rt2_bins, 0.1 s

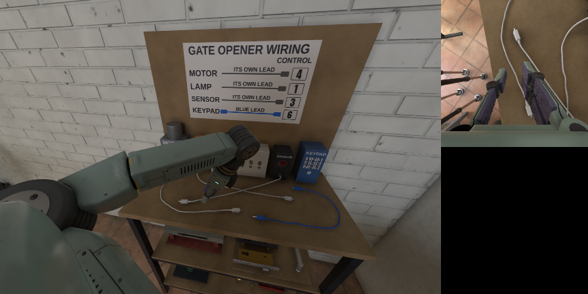R 498 301 94, -12 41 -90, 97 26 -1, 28. Base. Head 36 29. Camera 229 53 489, 71 51 -49, 58 -81 0

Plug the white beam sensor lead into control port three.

0 128 139 124 129 128 137 195 128 128 128 128 128
